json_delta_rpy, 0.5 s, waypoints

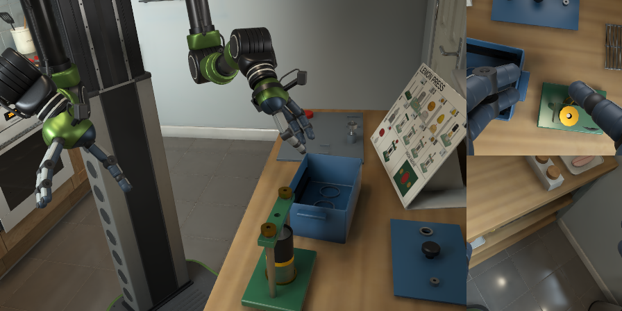R 455 -356 333, 67 -24 -71, 1 -95 32, 126, tips 0 -75 146, 12 74 147, -12 74 147. L 589 63 293, 50 22 -84, 49 -87 6, 42, tips 0 30 145, 12 -29 146, -12 -29 146. Base. Camera 1102 -579 707, -67 58 -47, 69 72 -9

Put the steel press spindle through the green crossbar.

{"right": {"position": {"x": -0.2, "y": 0.3, "z": 0.2}, "index": {"index_x": 0.0, "index_y": -0.1, "index_z": 0.0}, "middle": {"middle_x": 0.0, "middle_y": -0.1, "middle_z": 0.0}}, "left": {"position": {"x": -64.0, "y": 193.3, "z": -58.2}, "rotation": {"roll": 5.4, "pitch": -6.1, "yaw": 5.5}, "thumb": {"thumb_x": 0.0, "thumb_y": 0.1, "thumb_z": 0.0}, "index": {"index_x": 0.0, "index_y": -0.1, "index_z": -0.1}, "middle": {"middle_x": 0.0, "middle_y": -0.3, "middle_z": -0.1}}, "base": {"forward": 0.1, "left": 0.0, "turn_left": 0.0}}
